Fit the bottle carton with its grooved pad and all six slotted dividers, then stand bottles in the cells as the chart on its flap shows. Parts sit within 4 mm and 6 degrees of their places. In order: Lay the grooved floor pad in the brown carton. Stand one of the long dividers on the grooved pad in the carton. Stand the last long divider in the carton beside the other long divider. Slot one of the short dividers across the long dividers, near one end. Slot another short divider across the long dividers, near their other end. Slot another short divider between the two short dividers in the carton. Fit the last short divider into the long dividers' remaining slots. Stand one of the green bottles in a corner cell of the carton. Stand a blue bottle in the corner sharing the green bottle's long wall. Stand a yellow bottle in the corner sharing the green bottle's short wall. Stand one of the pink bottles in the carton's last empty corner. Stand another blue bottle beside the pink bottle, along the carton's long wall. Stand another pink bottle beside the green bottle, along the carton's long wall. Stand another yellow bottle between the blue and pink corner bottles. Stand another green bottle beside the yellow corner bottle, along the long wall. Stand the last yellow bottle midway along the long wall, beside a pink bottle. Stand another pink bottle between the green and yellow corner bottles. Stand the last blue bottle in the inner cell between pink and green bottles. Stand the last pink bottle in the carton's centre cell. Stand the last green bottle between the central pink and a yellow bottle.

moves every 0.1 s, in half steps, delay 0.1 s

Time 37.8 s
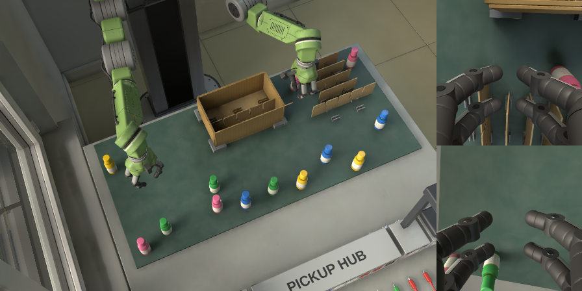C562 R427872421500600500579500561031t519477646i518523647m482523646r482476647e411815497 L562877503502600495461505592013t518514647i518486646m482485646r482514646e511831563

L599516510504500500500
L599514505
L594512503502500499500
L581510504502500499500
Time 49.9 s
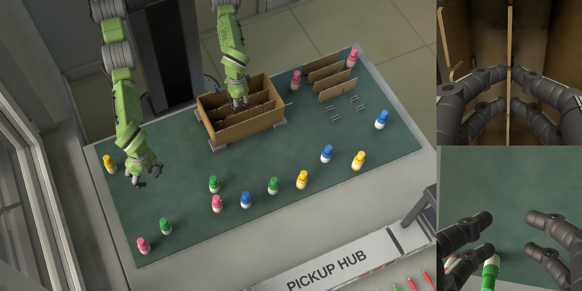C562 R427872421500600500579500561031t519477646i518523647m482523646r482476647e411815497 L502891501501600501462499592001t518508647i518491647m482491647r482508646e493837577

L503498497513500506500t500504499i500496499m500496499r500504499
L502498499513500506500t500506501i500494500m500495501r500507501
L502498499t500505501i500496500m500496501r500505501
Lr500503501
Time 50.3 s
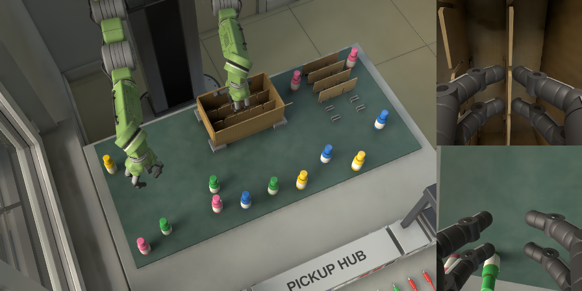C562 R427872421500600500579500561031t519477646i518523647m482523646r482476647e411815497 L502891501497599510462489592008t518511646i518487646m482488646r482511645e494835571

hold
Lt500501500
hold
hold
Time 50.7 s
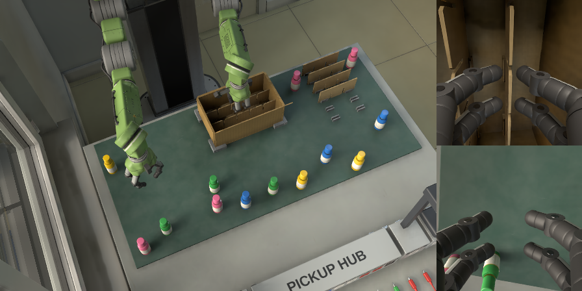C562 R427872422500600500579500561031t519477646i518523647m482523646r482476647e411815497 L503890501497599511462489592013t518514647i518485646m482486646r482514646e494835570

L499482503
L499460503
L501440502
L501428504
